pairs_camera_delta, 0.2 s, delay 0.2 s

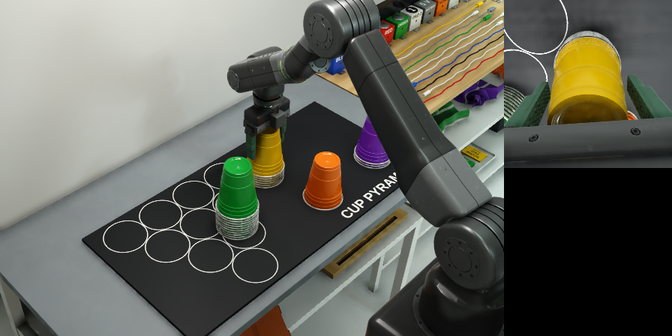R 34 -56 1663, -2 76 65, 71 -45 54, 89. Base. Camera 1143, 2 -76 -65

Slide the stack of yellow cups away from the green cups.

position x=+0 y=+6 z=+5 rotation rx=-0.1 ry=-0.3 rz=+0.4 grip=-3
